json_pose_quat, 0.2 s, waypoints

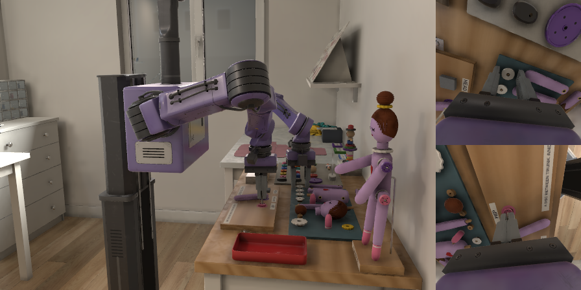R 336 -23 54, 3 1 -100, -100 0 -3, 4. L 450 189 27, 0 0 -100, 98 18 0, 37. Base. Camera 451 -1228 438, -20 96 -19, 98 20 -2
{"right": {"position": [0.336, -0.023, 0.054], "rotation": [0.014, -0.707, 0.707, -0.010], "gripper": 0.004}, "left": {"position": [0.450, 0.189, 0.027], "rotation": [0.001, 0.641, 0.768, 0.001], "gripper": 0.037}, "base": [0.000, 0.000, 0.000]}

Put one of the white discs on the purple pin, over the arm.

{"right": {"position": [0.334, -0.020, 0.050], "rotation": [0.009, -0.707, 0.707, -0.006], "gripper": 0.000}, "left": {"position": [0.450, 0.188, 0.028]}, "base": [0.000, 0.000, 0.001]}
